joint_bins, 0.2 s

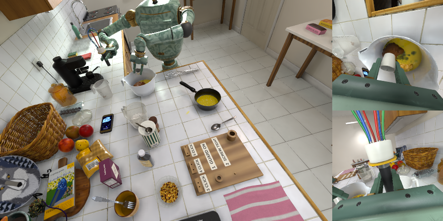R joints 67 65 -68 125 0 -50 -79, 634 -238 239, 97 24 0, 24 -97 1, 23. L joints 103 17 -93 82 107 -79 104, 631 -3 140, 30 -28 -91, -20 92 -35, 36. Torso joints 342. Base. Camera 1397 565 736, -58 -32 -75, -31 94 -16

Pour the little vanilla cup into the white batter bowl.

128 128 128 128 128 128 128 0 131 139 126 150 112 121 107 74 128 128 128 128
